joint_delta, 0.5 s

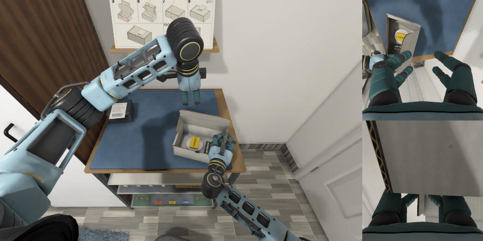R joints 18 18 -63 96 -59 -70 0, 536 -67 122, 98 -15 -13, 15 99 2, 0, tips 19 -8 130, 19 4 129, -19 6 130, -19 -6 130. L joints 75 25 -58 96 60 -105 -107, 548 88 312, 36 -4 -93, 90 27 33, 43, tips 19 30 131, 19 -29 131, -19 -29 131, -19 30 131. Torso joints 750. Base. Head 14 48. Camera 130 20 648, 65 16 -74, 24 -97 0

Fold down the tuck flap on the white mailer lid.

R499500499501497498501500t500527484i500465470m500464471r500539464 L542355421288541525289501t500500500i500500500m500500500r500500500 B500500500
